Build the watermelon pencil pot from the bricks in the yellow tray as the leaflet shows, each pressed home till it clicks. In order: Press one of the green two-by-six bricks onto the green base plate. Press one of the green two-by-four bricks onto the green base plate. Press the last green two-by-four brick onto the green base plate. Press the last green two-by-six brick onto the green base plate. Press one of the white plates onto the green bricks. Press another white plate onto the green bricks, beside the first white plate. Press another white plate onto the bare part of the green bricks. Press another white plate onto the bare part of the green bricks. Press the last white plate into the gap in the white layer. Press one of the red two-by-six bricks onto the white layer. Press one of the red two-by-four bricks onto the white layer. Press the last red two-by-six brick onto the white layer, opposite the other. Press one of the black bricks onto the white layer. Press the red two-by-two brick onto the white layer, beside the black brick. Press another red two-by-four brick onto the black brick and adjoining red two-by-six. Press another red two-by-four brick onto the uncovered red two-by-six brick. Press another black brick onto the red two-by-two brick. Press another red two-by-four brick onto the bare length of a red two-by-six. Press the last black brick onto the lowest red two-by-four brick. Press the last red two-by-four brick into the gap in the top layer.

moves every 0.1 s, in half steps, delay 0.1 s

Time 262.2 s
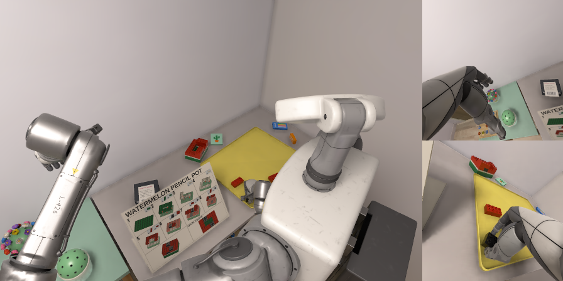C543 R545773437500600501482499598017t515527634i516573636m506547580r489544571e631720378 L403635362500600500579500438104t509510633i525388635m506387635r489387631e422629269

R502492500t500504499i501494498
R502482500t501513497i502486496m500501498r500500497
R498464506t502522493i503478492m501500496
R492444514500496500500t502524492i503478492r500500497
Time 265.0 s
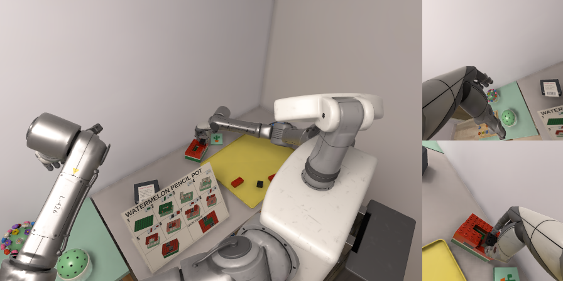C543 R486753521500600500407500538015t515529634i517571635m507549568r489547560e581691462 L404635362500600500579500438104t509510633i525388635m506387635r489387631e422628269

Rt503523493
Rt503523493
Rt503524493
R502498498t503524493
Rt503524493
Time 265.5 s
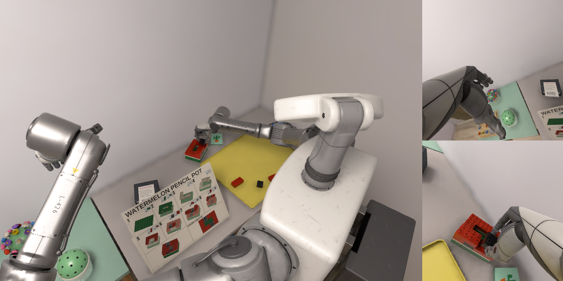C543 R486753521500600500407500538015t515529634i517571635m507549568r489547560e581691462 L404635363500600500579500438104t509510633i525388635m506387635r489387631e422628269

Rt503524492
Rt503524492
Rt503524492
R500496496t503523492
Rt503523493
R502498498
hold
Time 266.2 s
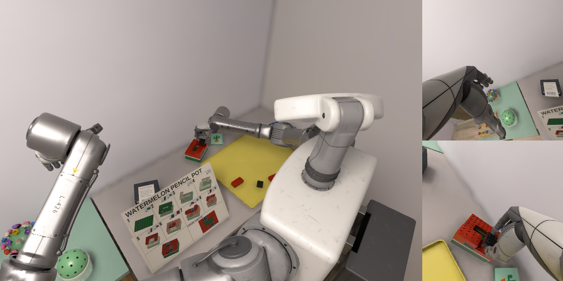C543 R486753521500600500407500538015t515529634i517571635m507549568r489547560e581691462 L404635363500600500579500438104t509510633i525388635m506387635r489387631e422628269

hold
R500502494510502496500
R500506490518502492500
R500508492514502494500
R502510496
